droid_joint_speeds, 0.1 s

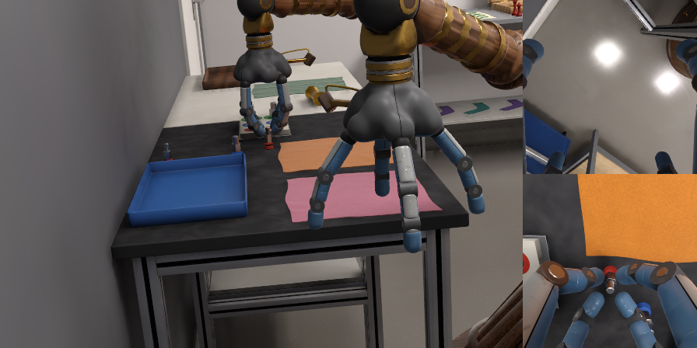R joints 53 37 -85 94 37 -96 -10, 632 -216 854, 0 0 -100, 70 72 0, 27, tips 0 -23 178, 25 0 179, 0 23 179, -24 0 179. L joints 28 6 9 108 -1 -114 53, 473 527 891, 0 0 -100, 0 -100 0, 195, tips 0 110 179, 110 0 179, 0 -110 179, -110 0 179. Torso joints 503. Base. Camera 644 1527 1255, 1 -96 -28, -100 2 -9

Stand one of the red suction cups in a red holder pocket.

[-0.01, -0.04, -0.02, -0.11, -0.05, 0.11, -0.04, 0.90, 0.000, 0.010, 0.000, -0.010, 0.000, 0.000, 0.000, 0.000, 0.000, 0.010, 0.000, 0.000, 0.00, 0.00, 0.00, 0.00, 0.00, 0.00, 0.00, 0.00, 0.000, 0.000, 0.000, 0.000, 0.000, 0.000, 0.000, 0.000, 0.000, 0.000, 0.000, 0.000, 0.000, 0.000, 0.000, 0.00]
